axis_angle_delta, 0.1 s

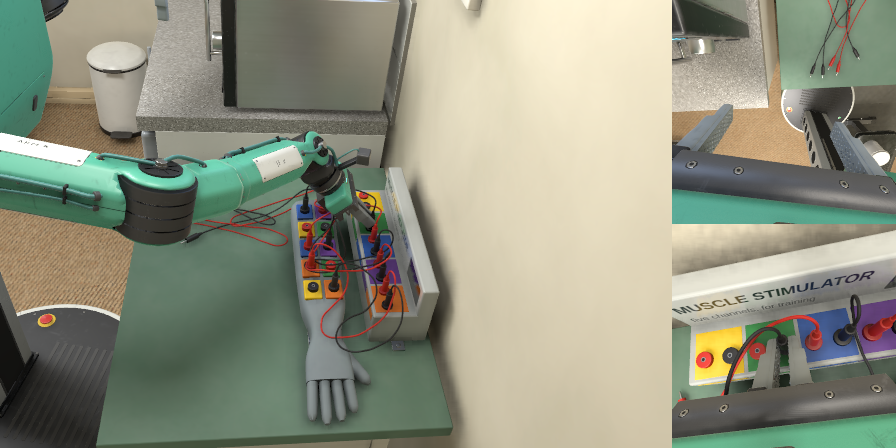R 761 130 104, 66 14 -74, 22 -98 1, 11. L 319 328 412, 0 0 -100, 0 -100 0, 110. Camera 731 -821 931, -3 74 -67, 99 12 10

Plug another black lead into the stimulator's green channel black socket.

right position: -0.1 0.0 -1.6; rotation: -0.20 0.98 0.00 0.8; gripper: 0.0
left position: 0.1 0.0 0.0; rotation: 0.04 1.00 -0.01 0.1
